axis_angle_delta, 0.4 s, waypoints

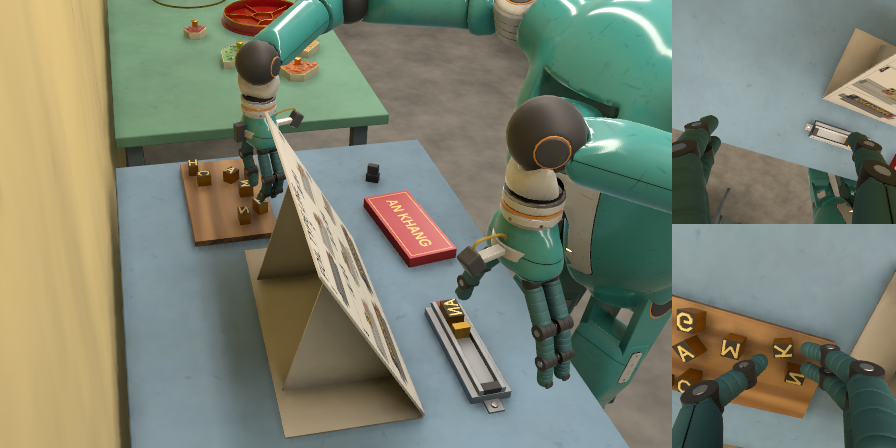R 497 -335 68, 0 0 -100, -6 100 0, 33, tips 0 -25 146, 12 25 147, -12 24 147. L 516 323 255, 0 0 -100, 0 -100 0, 126, tips 0 75 145, 12 -74 147, -12 -74 147. Base. Camera 1024 789 836, -43 -70 -57, -86 50 3

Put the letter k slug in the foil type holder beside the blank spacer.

right position: 0.0 0.0 -2.8; rotation: -0.20 0.64 0.74 0.7; thumb: 0.0 0.0 0.0; index: 0.0 -0.1 0.0; middle: 0.0 0.0 0.1
left position: 0.0 0.0 0.0
base: 0.0 0.0 0.0
